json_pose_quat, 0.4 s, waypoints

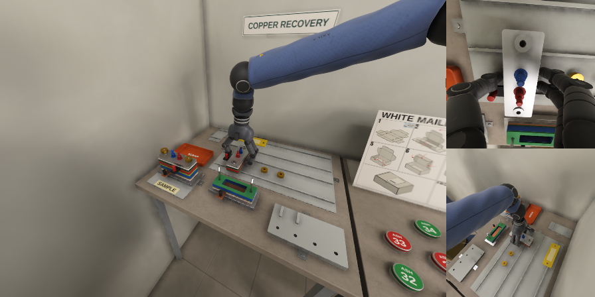R 713 2 32, 2 0 -100, -35 -94 -1, 68, tips 0 -46 177, 15 44 178, -15 44 178. Base. Head 7 34. Camera 144 7 470, 82 10 -56, 12 -99 0
{"arm": {"position": [0.713, 0.002, 0.032], "rotation": [0.002, -0.984, 0.179, -0.007], "gripper": 0.068, "thumb": [0.000, -0.046, 0.177], "index": [0.015, 0.044, 0.178], "middle": [-0.015, 0.044, 0.178]}, "base": [0.000, 0.000, 0.000], "head": [0.117, 0.594]}

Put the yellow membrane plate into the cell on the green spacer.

{"arm": {"position": [0.714, 0.002, 0.115], "gripper": 0.069}}
